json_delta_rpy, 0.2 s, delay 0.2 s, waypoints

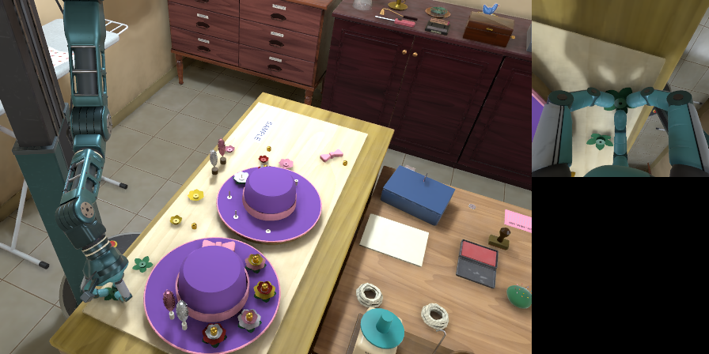R 112 -493 11, 0 0 -100, -68 73 0, 21, tips 0 -19 136, 16 9 136, -16 9 136. Base. Camera 351 -1162 1001, 13 72 -68, 99 -13 5

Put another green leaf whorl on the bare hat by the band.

{"arm": {"position": {"x": -0.2, "y": -0.3, "z": -0.1}, "grip": 0.09, "thumb": {"thumb_x": 0.0, "thumb_y": 5.0, "thumb_z": 0.0}, "index": {"index_x": -4.0, "index_y": -2.0, "index_z": 0.0}, "middle": {"middle_x": 4.0, "middle_y": -2.0, "middle_z": 0.0}}}
